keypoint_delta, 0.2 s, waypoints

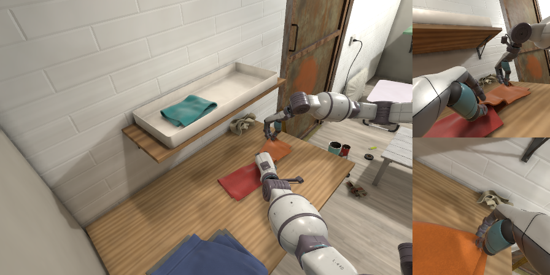R 276 808 998, -5 99 -14, -68 7 73, 0, tips 26 52 152, 33 72 155, 5 65 153. L 195 784 768, 15 76 64, 33 57 -75, 11, tips 21 -42 154, 30 -73 155, 6 -74 155. Base. Camera 844, -7 61 79, 99 11 0

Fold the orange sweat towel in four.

R500499499500501501500501501t500527488i496477490m502494497 L507489491493507492488503500t500499500i500499500m500501500 B500500500
